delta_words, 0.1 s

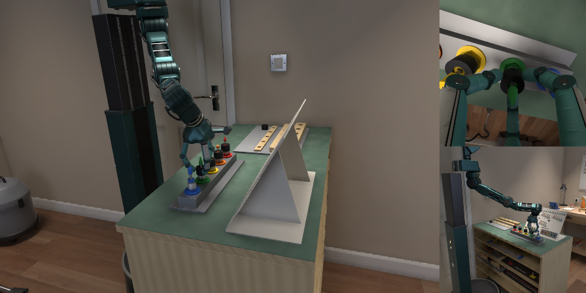R -84 382 896, 0 100 0, -57 0 -82, 35, tips 0 -25 152, 22 13 152, -23 13 152. Base. Camera 1332, -2 33 94, 100 7 0

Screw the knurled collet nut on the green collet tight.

R right 0 close 7t500504500i496498500m503498500 B500500500
